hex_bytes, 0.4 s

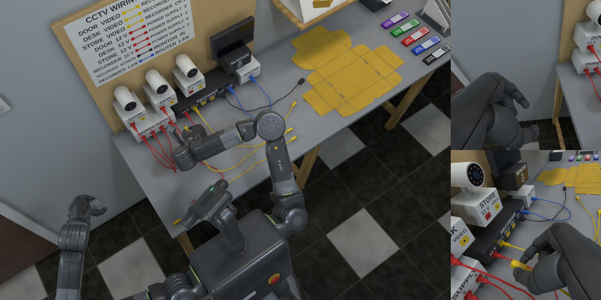R -181 1277 732, -44 71 55, 78 0 62, 1, tips 19 35 124, 16 57 125, 6 45 63, -10 43 56, -22 42 51. L -451 1191 406, 32 88 35, 74 0 -67, 17, tips 15 -25 124, 15 -70 125, 6 -43 74, -10 -40 66, -21 -39 59. Base. Camera 2246, -3 89 45, 100 3 0

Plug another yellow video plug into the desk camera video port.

A448E1A8D77180D8A4FFF7FE86C7D88197927CE800800800800800800800800800800800800800800800D42800800800800800800800800800800800800800800800800800800
